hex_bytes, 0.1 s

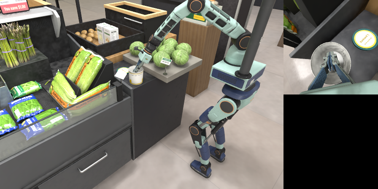R -55 714 1253, -52 85 -12, -21 1 98, 0. Camera 1584, 0 58 81, 100 0 0

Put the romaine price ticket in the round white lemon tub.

7EB8028038027F9805E42
